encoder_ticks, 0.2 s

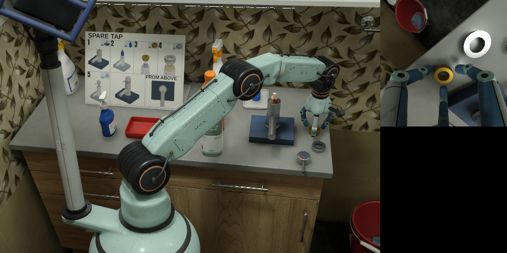R joints 40 53 51 7 69 -163, 496 -429 28, 0 0 -100, -51 86 0, 52, tips 0 -34 147, 30 17 147, -30 17 147. Torso joints 236. Camera -781 -447 1069, 72 28 -64, 32 -94 -6
2503,2653,2626,2124,2828,199,52,0,-34,147,30,17,147,-30,17,147,236

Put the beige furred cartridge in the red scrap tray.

2499,2610,2655,2123,2842,239,52,0,-34,147,30,17,147,-30,17,147,236
